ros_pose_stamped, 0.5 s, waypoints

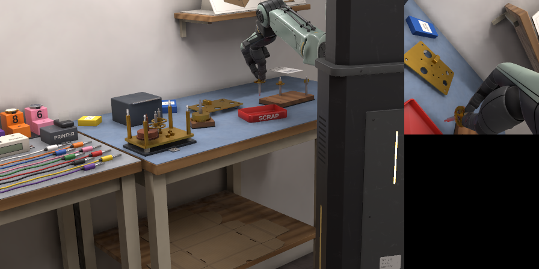R 586 83 128, 23 -27 -93, 93 34 14, 0, tips 20 47 149, 22 67 150, 8 54 76, -14 52 68. Base. Camera -1268 537 510, 95 -14 -29, -15 -99 -4
pose: {position: {x: 0.5856, y: 0.0830, z: 0.1276}, orientation: {x: 0.574, y: 0.799, z: -0.042, w: 0.177}}
gripper: {position: 0.0000}
thumb: {thumb_x: 0.0196, thumb_y: 0.0466, thumb_z: 0.1486}
index: {index_x: 0.0223, index_y: 0.0674, index_z: 0.1504}
middle: {middle_x: 0.0082, middle_y: 0.0536, middle_z: 0.0760}
ring: {ring_x: -0.0137, ring_y: 0.0520, ring_z: 0.0678}
base: {forward: 0.0000, left: 0.0000, turn_left: 0.000}

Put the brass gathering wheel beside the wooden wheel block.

pose: {position: {x: 0.6595, y: -0.0215, z: 0.1069}, orientation: {x: 0.574, y: 0.798, z: -0.042, w: 0.181}}
thumb: {thumb_x: 0.0246, thumb_y: 0.0626, thumb_z: 0.1436}
index: {index_x: 0.0247, index_y: 0.0511, index_z: 0.1444}
middle: {middle_x: 0.0084, middle_y: 0.0533, middle_z: 0.0767}
